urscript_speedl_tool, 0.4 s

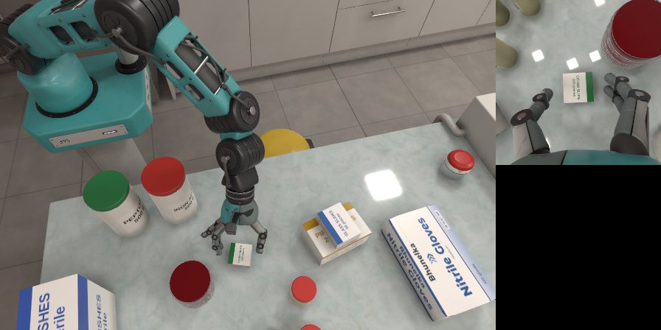R -51 718 249, -6 84 -53, -99 1 12, 73, tips 0 -45 122, 19 42 123, 0 43 124, -19 85 110. Camera 764, -4 84 54, 100 5 0

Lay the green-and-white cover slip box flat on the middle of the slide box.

speedl(in_tool([-0.007, 0.004, 0.023, 0.00, 0.00, 0.00]), a=5)
rq_move(94)
set_thumb([0.000, 0.010, 0.000])
set_index([0.000, -0.011, 0.000])
set_middle([0.000, -0.008, -0.002])
set_ring([0.000, -0.003, 0.003])
